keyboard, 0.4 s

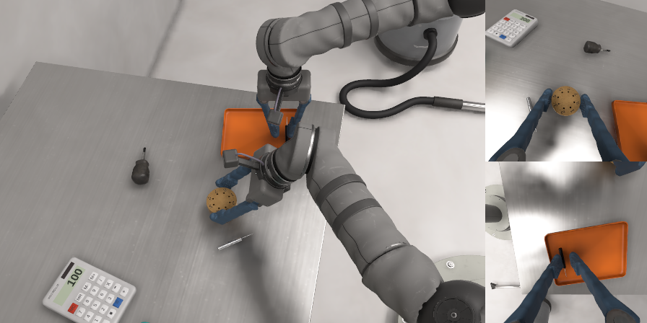R 31 867 635, -1 100 0, -100 -1 6, 16. L -93 860 463, -64 77 8, 12 0 99, 59. Camera 1648, -5 84 54, 100 6 0

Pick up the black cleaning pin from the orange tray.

R> d3 f1 L> x10
